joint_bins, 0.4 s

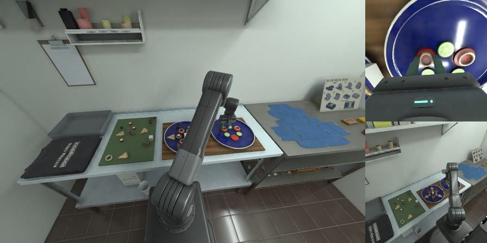R joints 35 61 60 0 58 -36, 543 -417 42, 0 1 -100, 1 -100 -1, 37. Torso joints 520. Base. Head -7 42. Camera -85 -12 718, 74 -9 -67, -12 -99 0

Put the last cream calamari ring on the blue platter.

128 125 129 127 130 129 108 128 128 128 128 128 128
